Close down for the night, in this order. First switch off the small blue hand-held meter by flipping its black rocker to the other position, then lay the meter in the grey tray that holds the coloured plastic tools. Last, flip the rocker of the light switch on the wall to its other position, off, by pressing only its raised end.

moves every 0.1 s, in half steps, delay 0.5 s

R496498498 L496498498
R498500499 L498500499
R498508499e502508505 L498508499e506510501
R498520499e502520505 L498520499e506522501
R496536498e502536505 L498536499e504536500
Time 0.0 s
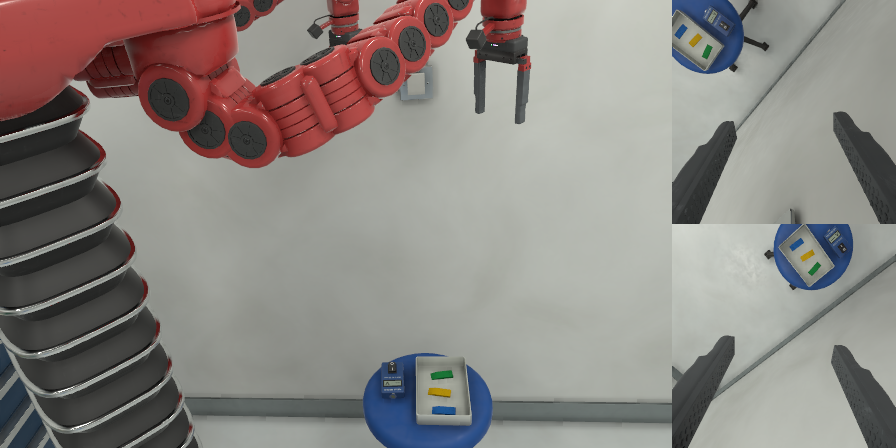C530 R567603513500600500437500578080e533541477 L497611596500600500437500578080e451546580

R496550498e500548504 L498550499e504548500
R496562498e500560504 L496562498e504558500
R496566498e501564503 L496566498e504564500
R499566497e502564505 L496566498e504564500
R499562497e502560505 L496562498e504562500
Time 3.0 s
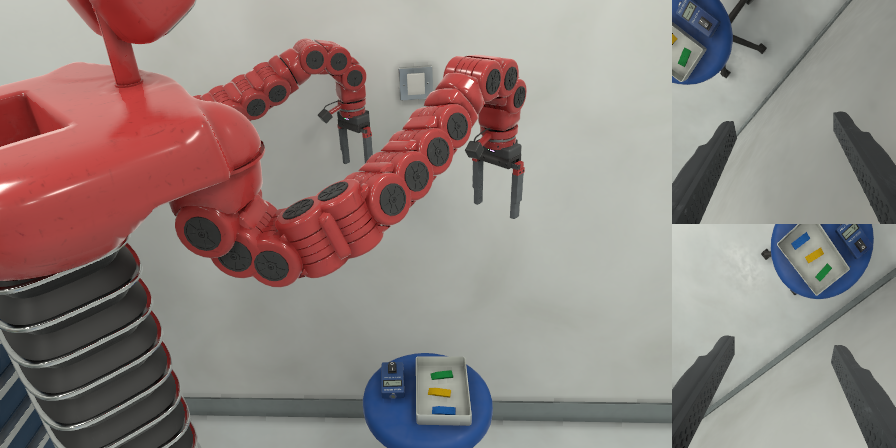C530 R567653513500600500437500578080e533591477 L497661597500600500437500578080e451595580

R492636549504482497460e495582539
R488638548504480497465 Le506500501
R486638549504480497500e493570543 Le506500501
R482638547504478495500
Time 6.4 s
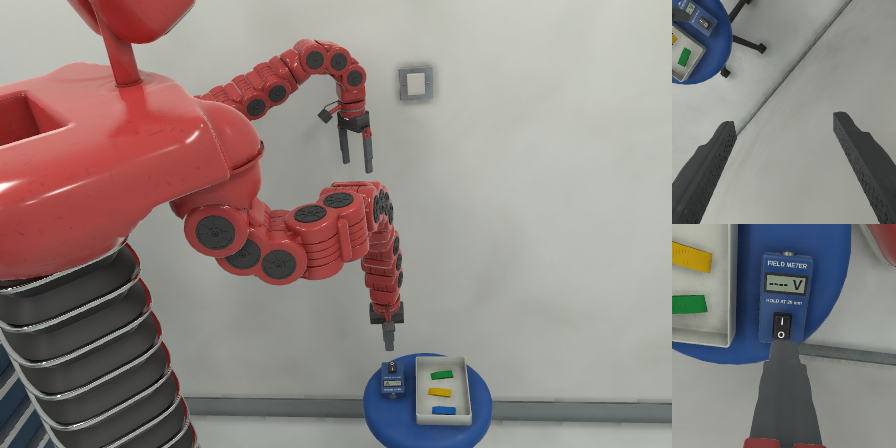C530 R508759532501599511400500507000e502645505 L497661597500600500437500578080e451595580

R508566520
R507550508
R504538502
R503524499
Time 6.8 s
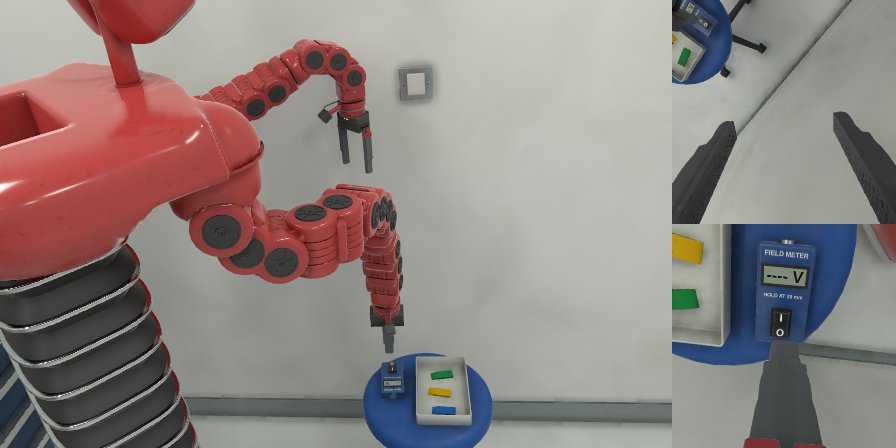C530 R508765536500599511400499506000e503649509 L497661597500600500437500578080e451595580

hold
R500504500
hold
hold
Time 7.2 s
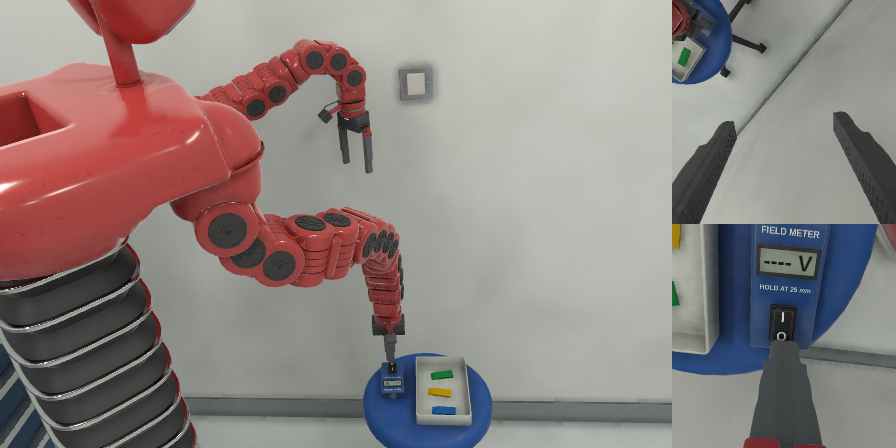C530 R508776540500599510400499506000e503663509 L497661597500600500437500578080e451596580

R500484500500500500540
R499468493500500500540
R500464471500500500540e515460487
R496470447500500500540e517466468
R499484433500500500540e518480453
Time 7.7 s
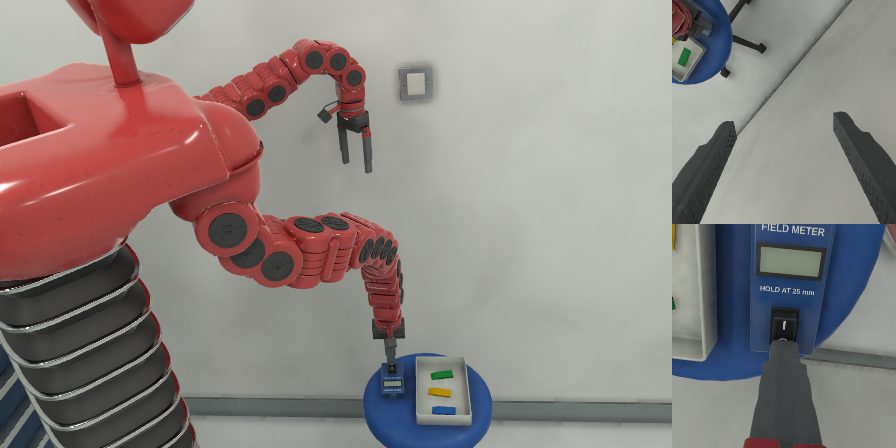C530 R508778540501599510400500506000e502667508 L497661597500600500437500578080e451595580

R495494436500500500540e514492456
R496498456500500500532
hold
R499498488
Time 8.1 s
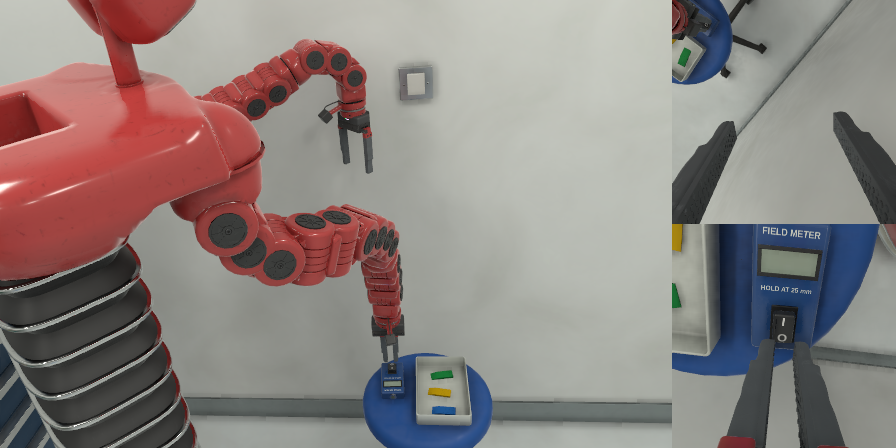C530 R508775538501599510400500507022e503662509 L497661597500600500437500578080e451595580

R498498495
hold
hold
hold
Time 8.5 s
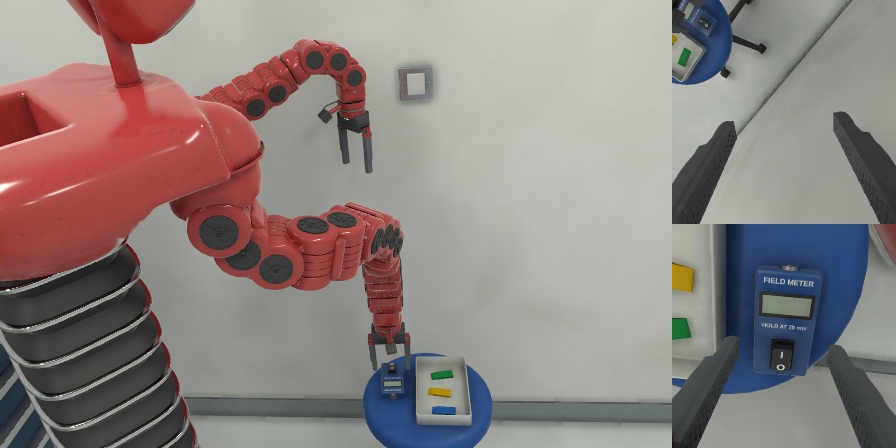C530 R508773529501599511400500507076e505659503 L497661597500600500437500578080e451596580

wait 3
R498512499e502524486 Le506498501
R497528501e500544478
R498546504
R499554506502498501500
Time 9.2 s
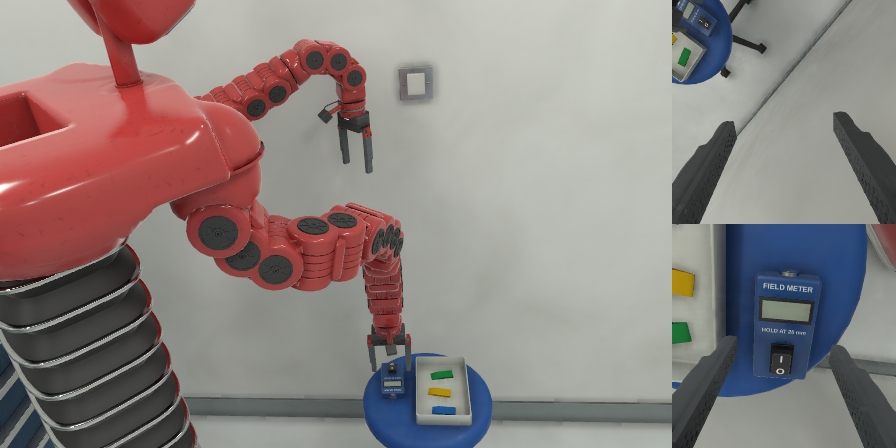C530 R508773528501599510400500506076e505659502 L497661597500600500437500578080e451596580

R501552503
R500544500501500498460
R499530497501500498460
R500516500501500498460
R503506499501500498460
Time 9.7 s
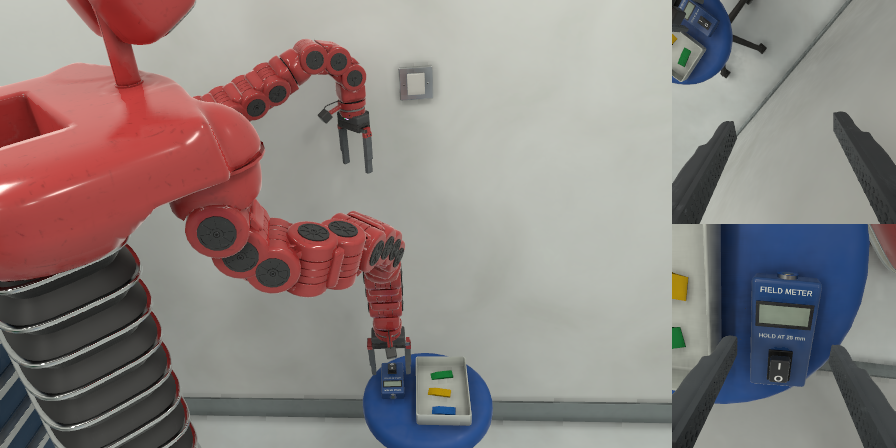C530 R508777529501599510400500506076e505664500 L497661597500600500437500578080e451595580

R500502500500500500490
R500502500500500500490
R500502500501500498490
hold
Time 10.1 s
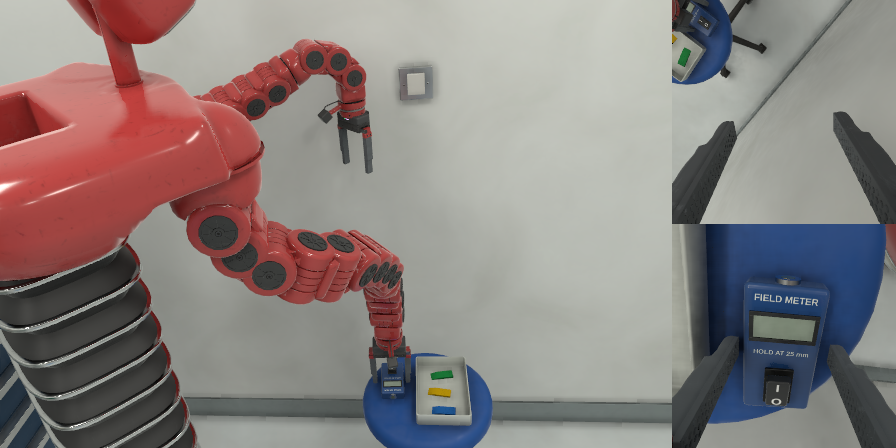C530 R507785529500599510400499506066e503673498 L497661597500600500437500578080e451595580

hold
hold
hold
R497482501
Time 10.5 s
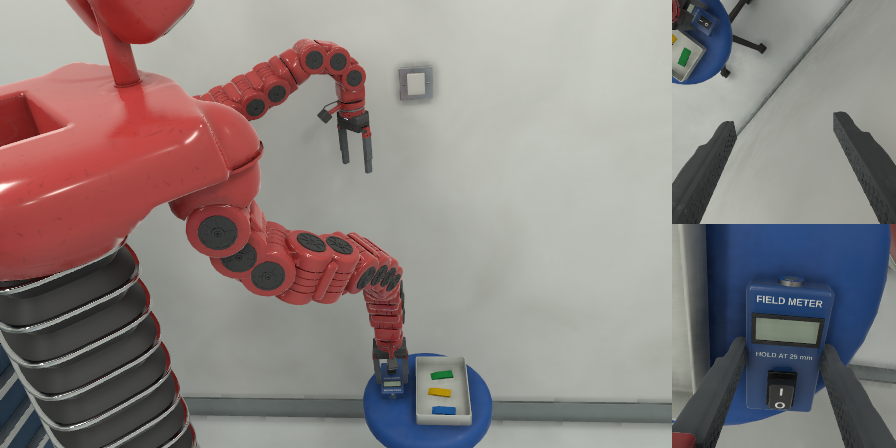C530 R508785529500599510400500506057e503674497 L497661597500600500437500578080e451595580

R497460501
R498424504502500501500
R505400494499500502500
R531410481499502502500
R560438467497504501500
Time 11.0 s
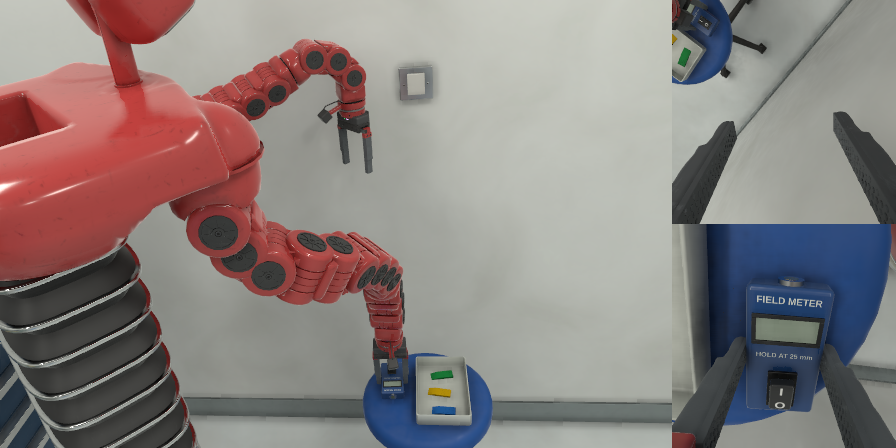C530 R508785529500599510400500506057e503674497 L497661597500600500437500578080e451595580

R590472459
R607496456499506502500
R613508452499506502500
R613514452500508500500
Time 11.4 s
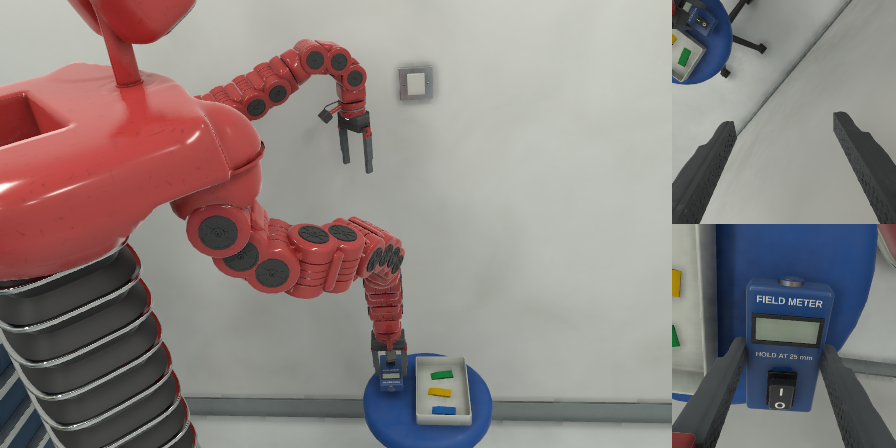C530 R508777530501599512400501506057e505663500 L497661597500600500437500578080e451595580

R598510456
R576508465
R542504476499502497500
hold
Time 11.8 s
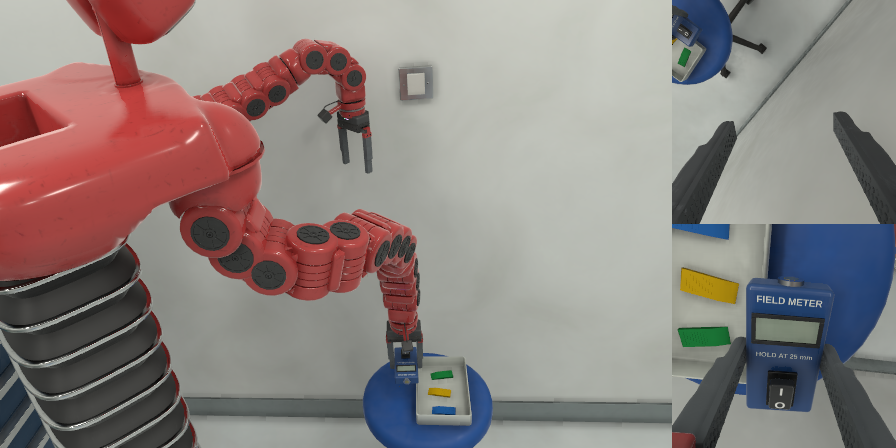C530 R519770525501599510400500508057e512658494 L497661597500600500437500578080e451595580

R508496497
hold
hold
hold
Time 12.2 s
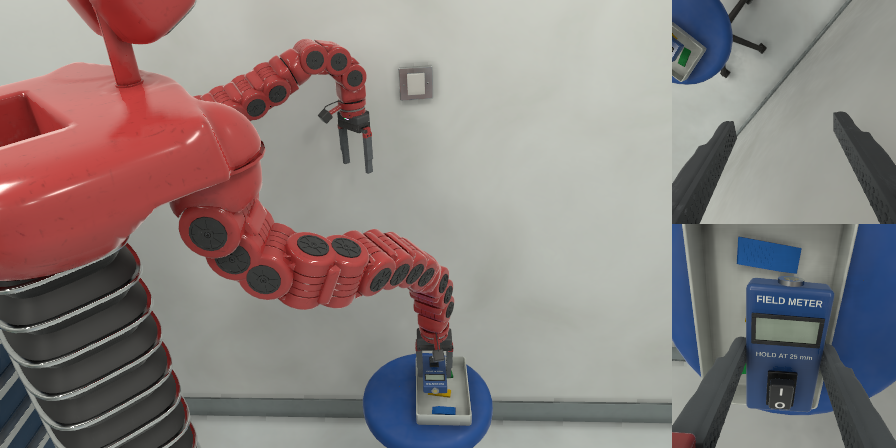C530 R534772519500599510401499511057e519664485 L497661597500600500437500578080e451595580

R500512500
R499526502e481550498
R499540502
R497546501
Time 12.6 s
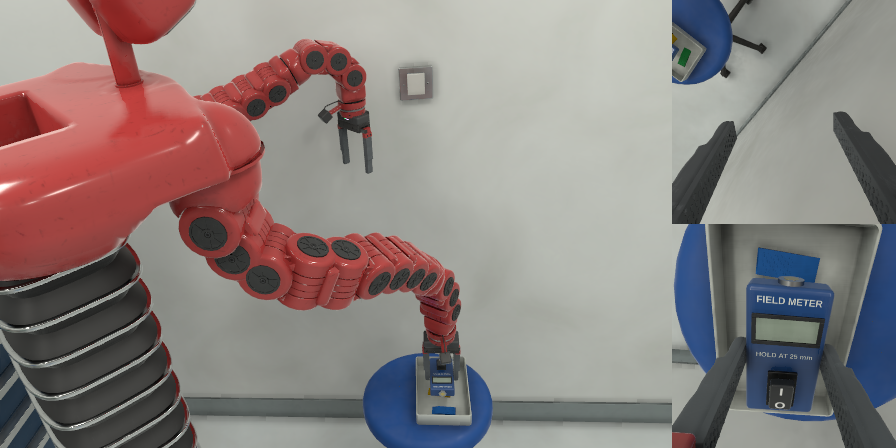C530 R538772517501600510401500512057e520664484 L497661597500600500437500578080e451595580

R498542499498500499500
R499536497
R498524495
R497514496499500497515
hold
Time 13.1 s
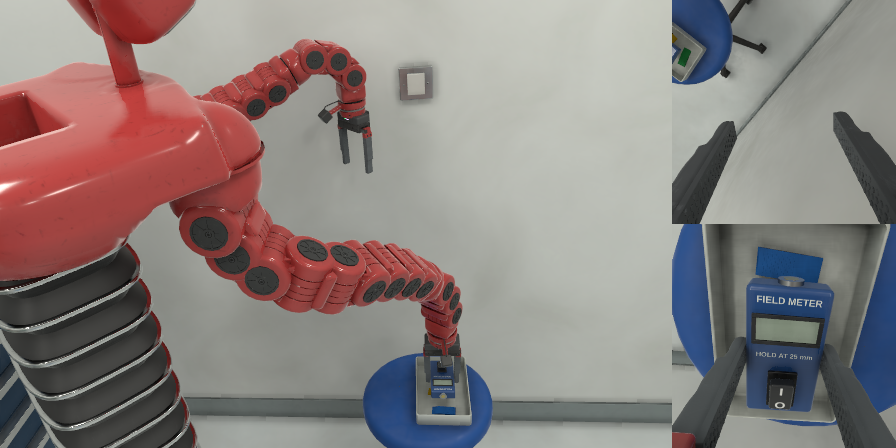C530 R539776517501600510401499512057e518670484 L497661597500600500437500578080e451595580

hold
hold
R498498499
hold
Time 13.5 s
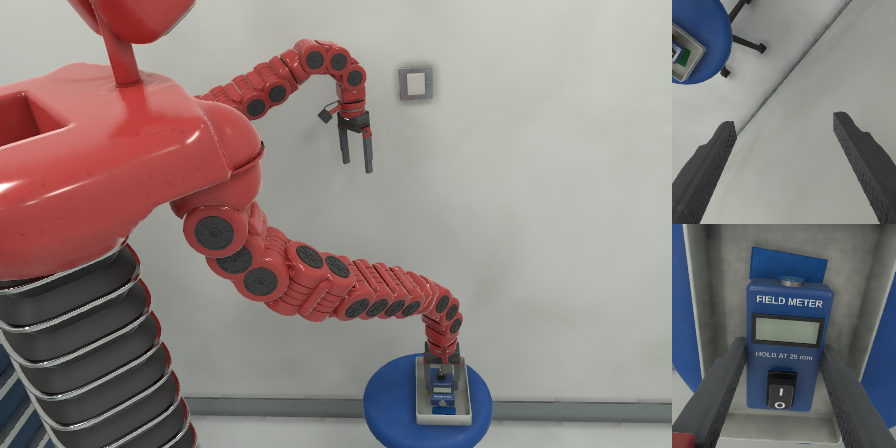C530 R539782517500600509401499512057e512680485 L497661597500600500437500578080e451595580

hold
hold
hold
hold
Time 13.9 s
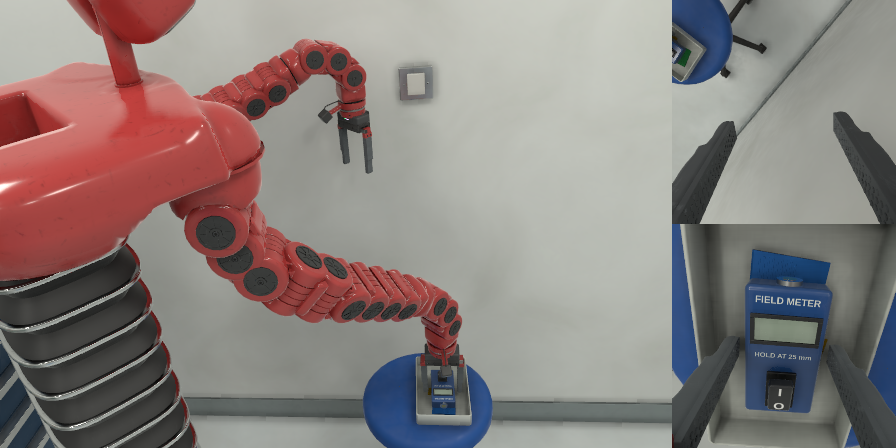C530 R539783517501600509401500512072e511681485 L497661597500600500437500578080e451595580

R497496496
R495494496
hold
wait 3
R496474498
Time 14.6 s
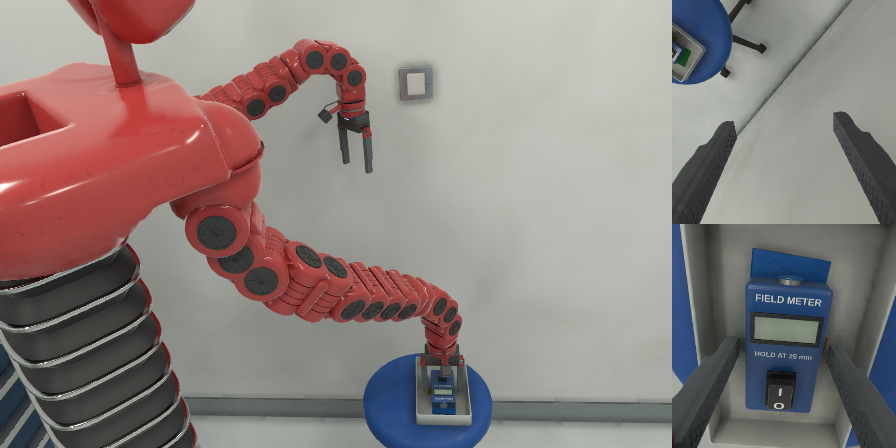C530 R539783517501600509401500512072e511681485 L497661597500600500437500578080e451595580

R499446502502500501500
R507414519507500499500e528430478
R515394538513500500500e529420481
R528386566521500499500e520432492
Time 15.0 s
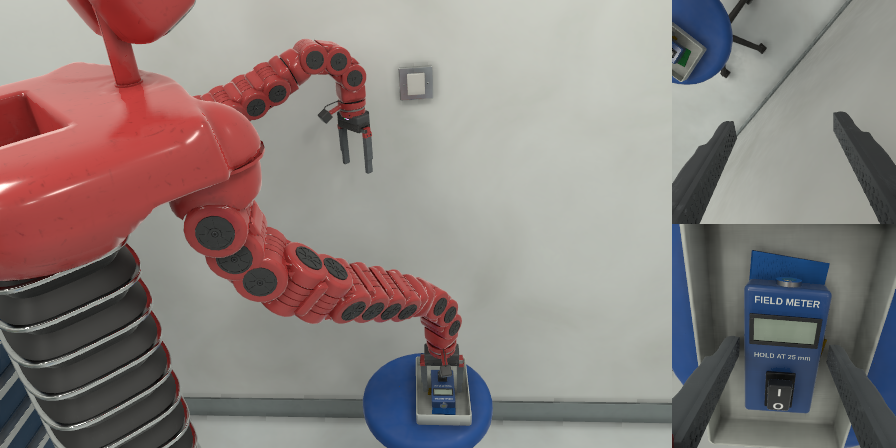C530 R539783517501600509401500512072e511681484 L497661597500600500437500578080e451595580

R536388588528500498500e510454502
R539392605530500497500
R541392610532500498500
R537392613535498497500
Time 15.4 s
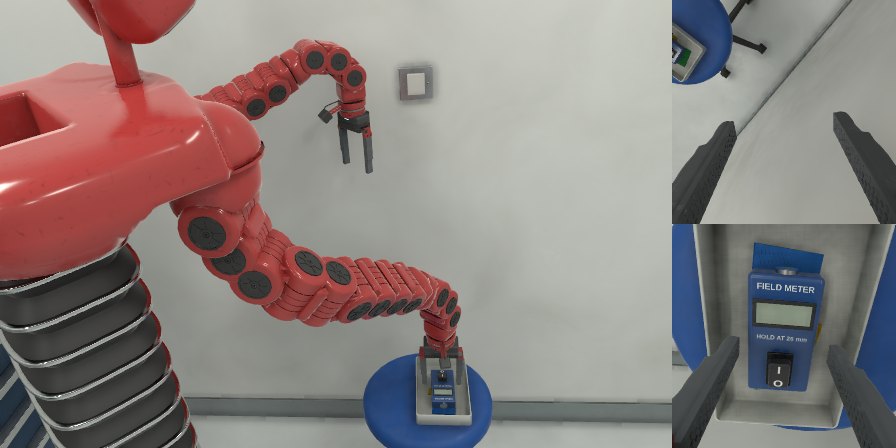C530 R539775519502599510401500512072e514675482 L497661597500600500437500578080e451595580

R539390614537498497460
R535390609537500497460
R535386609537500496460
R535382609538500494460
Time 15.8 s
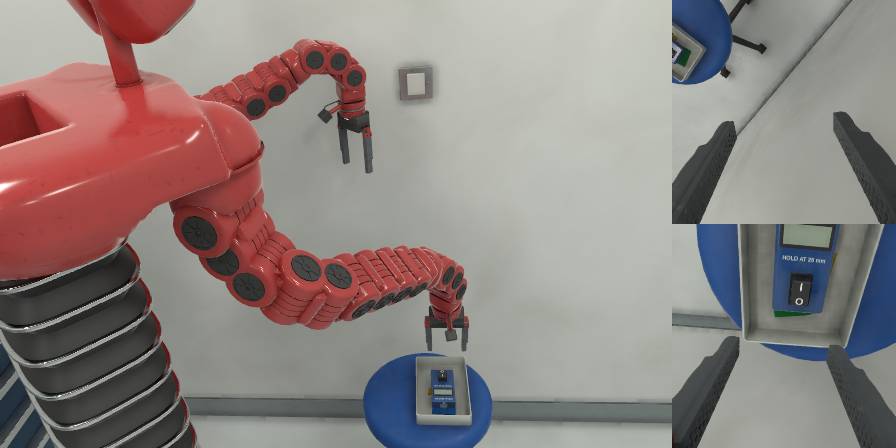C530 R544758532503597523401501512072e516665482 L497661597500600500437500578080e451595580

R532382606538500494462
R529378602538500494500
R524376600539500496500
R519372595539500496500
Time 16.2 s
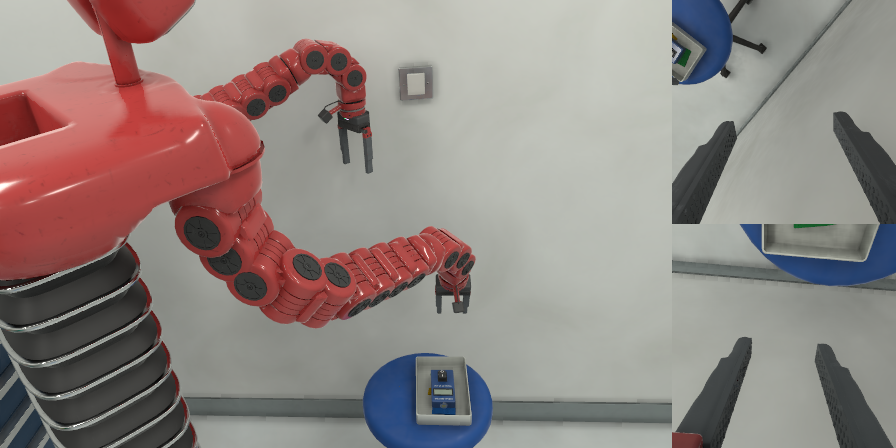C530 R550742549504591540401499512045e516663486 L497661597500600500437500578080e451595580

R516368592542500496500
R511360589543500494500
R504360584545500495500
R499356577545500495500
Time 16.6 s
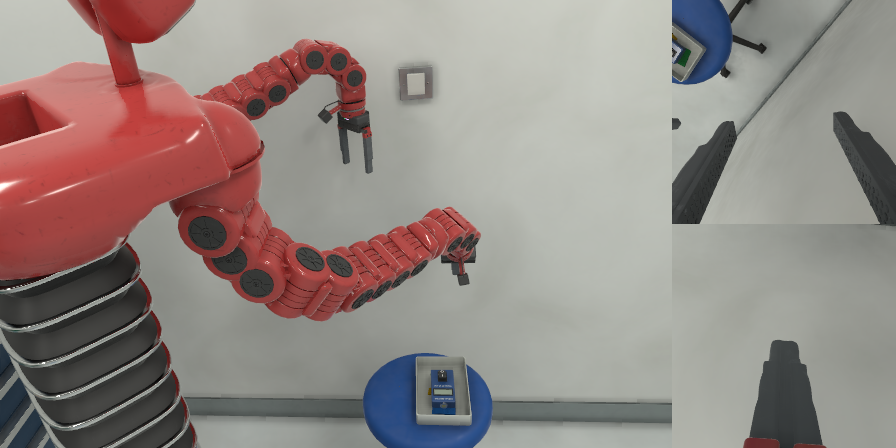C530 R556724565507582558401500512000e517659489 L497661597500600500437500578080e451595580

R492356569545500495500
R484350561547500494500
R477348553547500494500
R468348545549500494500
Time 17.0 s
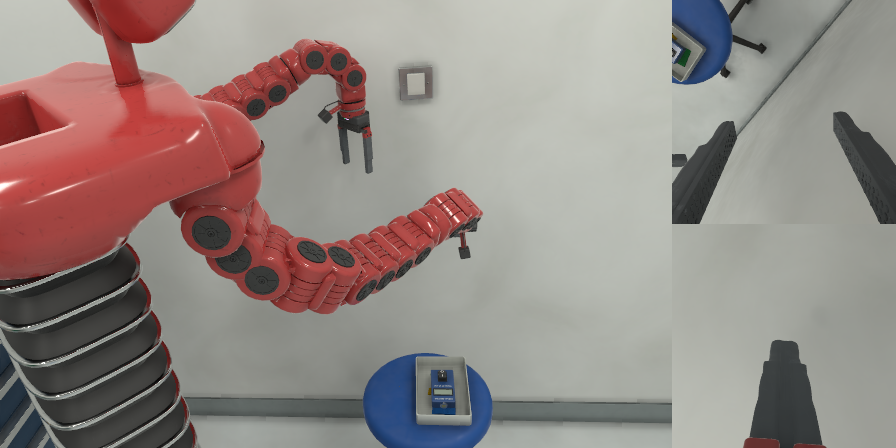C530 R559704580508567574401500511000e519655492 L497661597500600500437500578080e451595580

R464344538549500494500
R455348530548500496500
R454344522549500494500
R446348516546500495500
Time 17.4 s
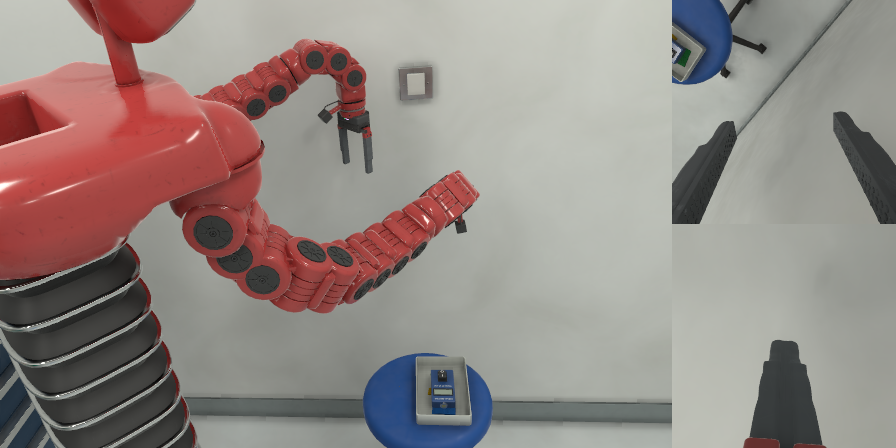C530 R558682591510548587401500511000e517653495 L497661597500600500437500578080e451595580

R442348510546500495500
R439350507546500495500
R442352501546500495500e451508530
R447376499540500495500e459508527
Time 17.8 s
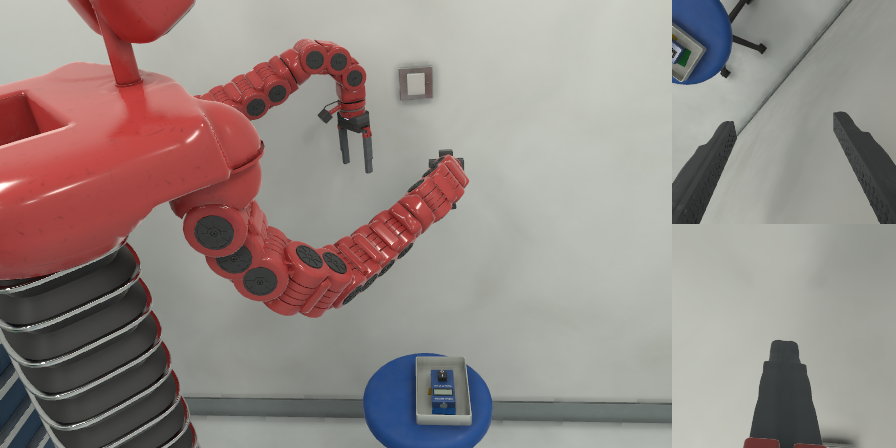C530 R553658597511524596401500511000e511654497 L497661597500600500437500578080e451595580

R457400497533500496500e470506521
R472438498e482506514
R484466497e494504508
Re501502503
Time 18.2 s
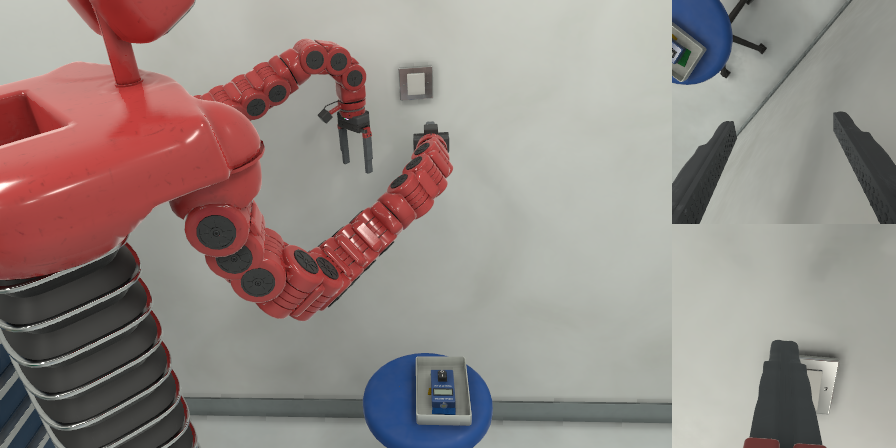C530 R544634600511500599401500511000e502654501 L497661597500600500437500578080e451595580

hold
hold
hold
R499496497
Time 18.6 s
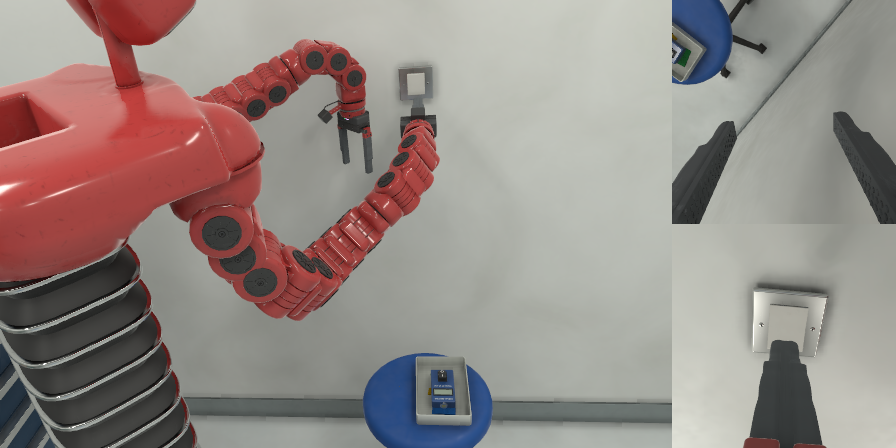C530 R538620600511484598401500511000e496654505 L497661597500600500437500578080e451596580

R499490506
R501478525
R503462546
R503452563500498500500
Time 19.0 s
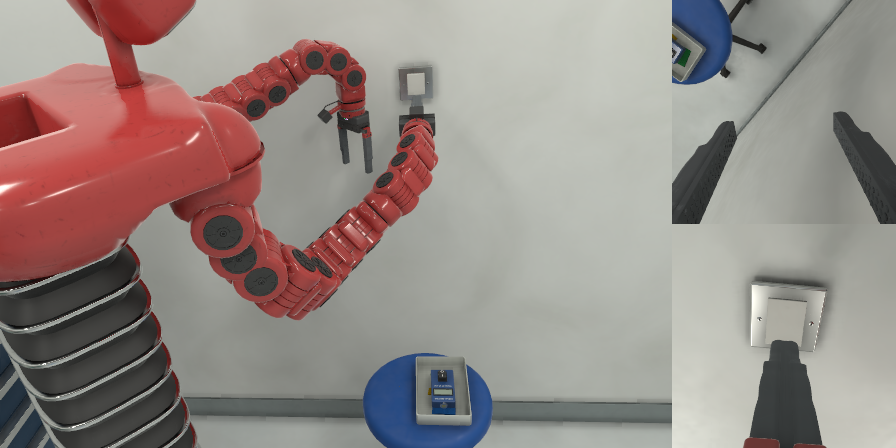C530 R537619600511483598401500511000e495655505 L497661597500600500437500578080e451596580

R502458570
R503466559500500500500
R505478546
R502492538
R502494528
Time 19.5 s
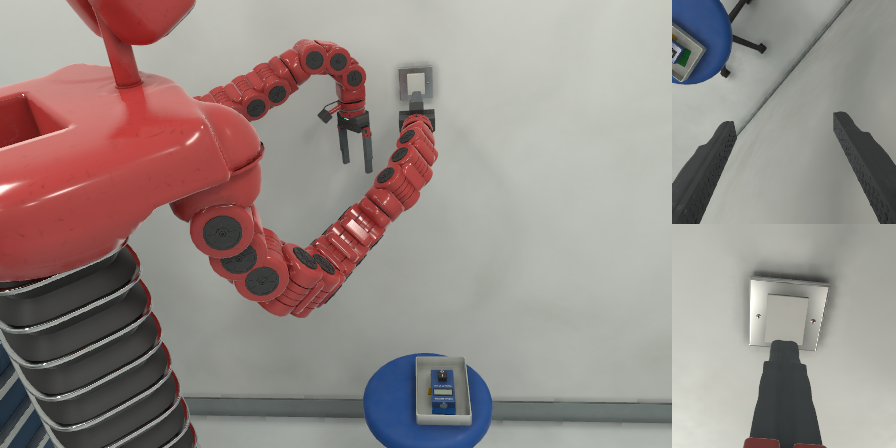C530 R538617602511483598401500511000e497652506 L497661597500600500437500578080e451596580

R500500518
hold
hold
R500496500
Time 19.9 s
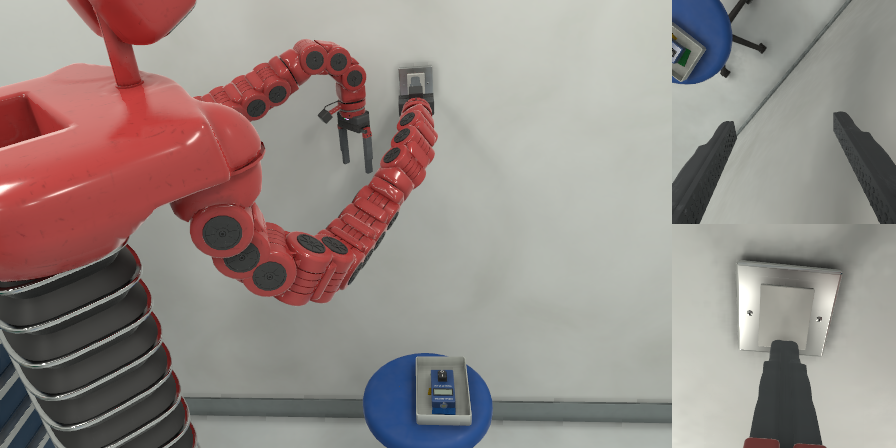C530 R538611613510482598401500510000e505644509 L497661597500600500437500578080e451596580

hold
R499496497
R496496485
R494498466500500500540
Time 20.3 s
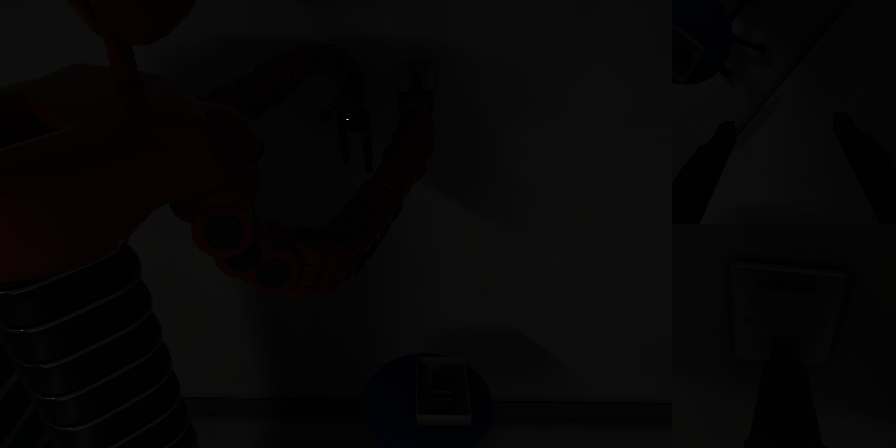C530 R539611617510482598401500510000e507642511 L497661597500600500437500578080e451596580

R491500436500500500540
R489500411500500500540
R489506397502500501540
R488510395502498501540
R488512413500498500538e465540486
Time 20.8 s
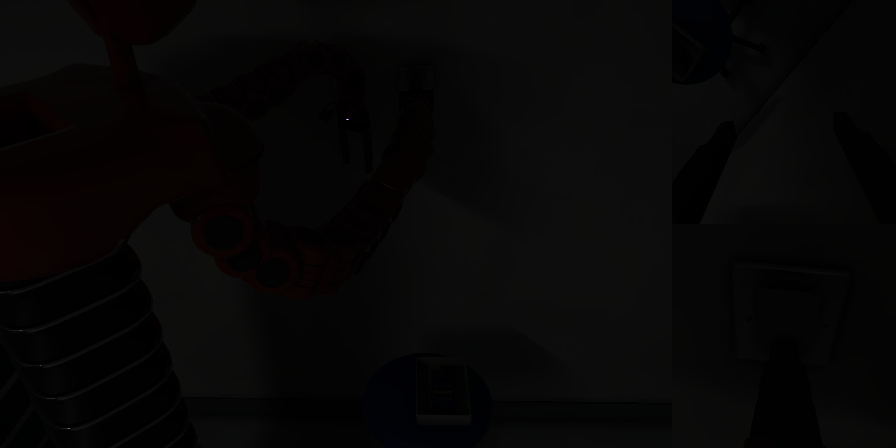C530 R539611617511483598401500511000e507642511 L497661597500600500437500578080e451596580

R490510433
R492508461
hold
R495500491
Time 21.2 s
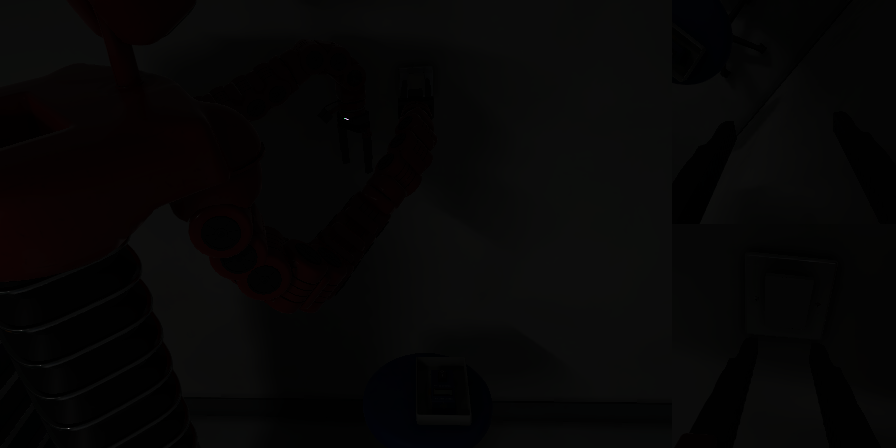C530 R538611605511483598401500511042e499647507 L497661597500600500437500578080e451596580

R498498495
hold
hold
hold
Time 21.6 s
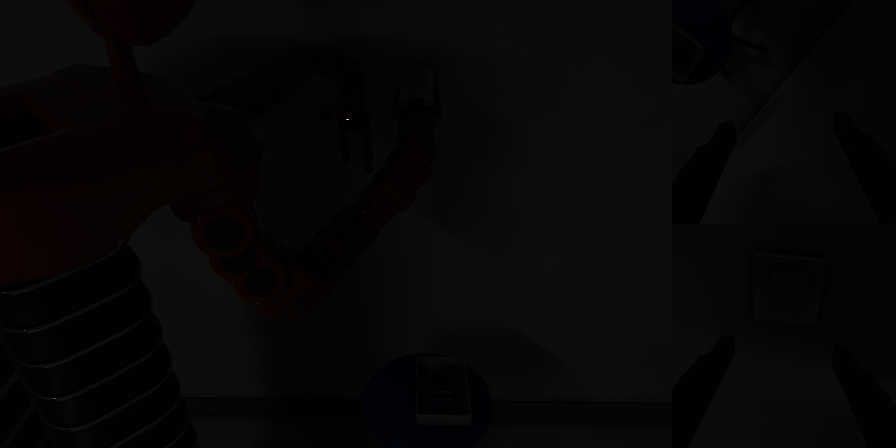C530 R537613593511483598401500511080e493652505 L497661597500600500437500578080e451596580

hold
hold
hold
hold
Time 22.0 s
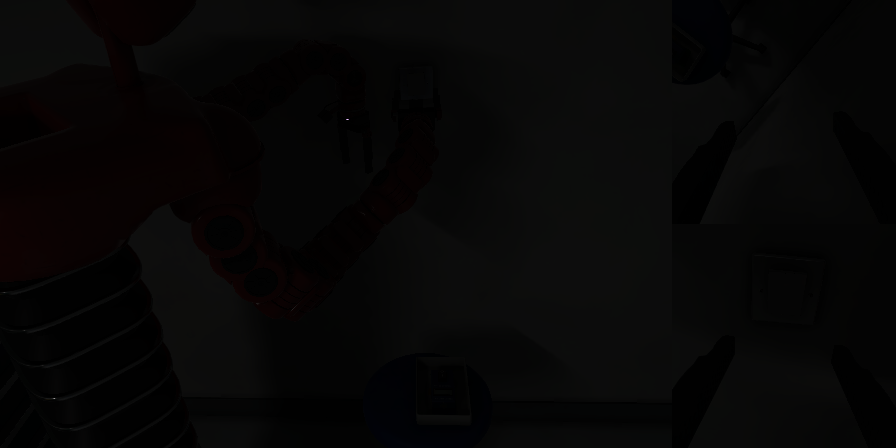C530 R536613593510483598401500511080e493653505 L497661597500600500437500578080e451596580

hold
hold
hold
hold
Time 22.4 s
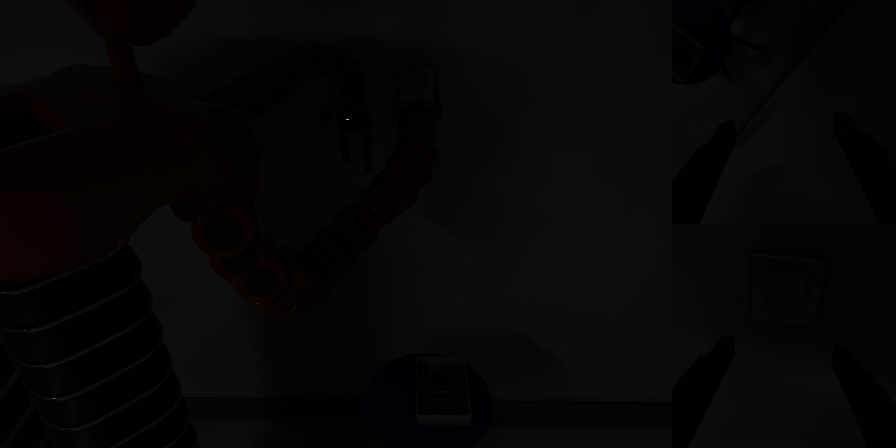C530 R536613593510483598401500511080e493653505 L497661597500600500437500578080e451596580

hold
hold
hold
hold
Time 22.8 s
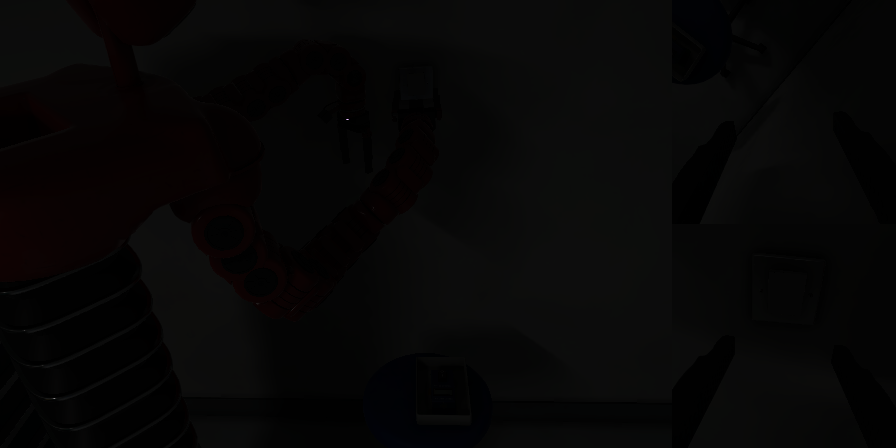C530 R536613593510483598401500511080e493653505 L497661597500600500437500578080e451596580

done
